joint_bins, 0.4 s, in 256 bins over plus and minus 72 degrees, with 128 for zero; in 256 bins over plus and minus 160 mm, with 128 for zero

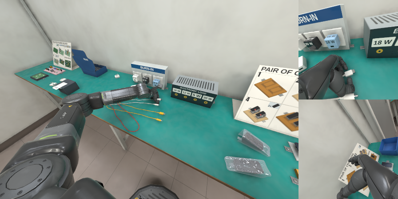R joints 101 62 -52 121 -133 90 -35, 538 -289 431, 86 45 -24, 41 -89 -19, 96, tips 15 -12 123, 21 106 124, 4 106 125, -13 107 122, -28 104 102. L joints 73 53 -78 92 45 -49 84, 622 258 -4, 18 -39 -91, -91 -41 0, 14, tips 18 -26 106, 17 -67 107, 6 -43 74, -10 -41 66, -22 -39 60. Torso joints 214. Base. Head 28 37. Camera 129 41 506, 63 38 -68, 47 -88 -6

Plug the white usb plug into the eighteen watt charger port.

128 128 128 128 128 128 128 255 128 128 128 128 128 128 128 128 128 128 128 128 128 128 128 128 128 128 128 128 128 128 19 128 124 129 129 133 129 128 128 128 128 128 128 128 128 128 128 128 128 128 128 128
